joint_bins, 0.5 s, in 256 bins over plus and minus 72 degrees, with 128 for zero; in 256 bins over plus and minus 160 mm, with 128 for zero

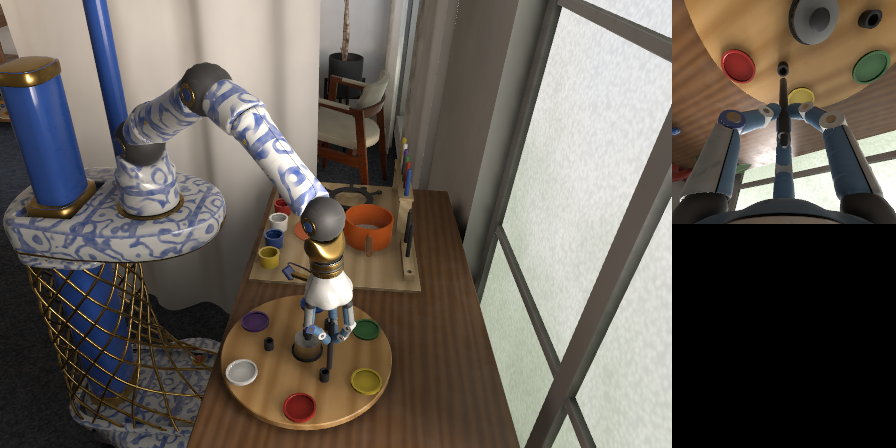R joints 37 50 -1 73 2 50 -70, 542 -365 152, 11 -6 -99, 86 51 6, 5, tips 0 -12 146, 10 6 146, -7 4 146. Torso joints 576. Base. Camera 555 -1045 840, -2 84 -54, 100 6 5

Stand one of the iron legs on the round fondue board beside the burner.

127 126 125 134 131 124 126 3 128 128 128 128 127 129 128 128 128 128 128 128 128
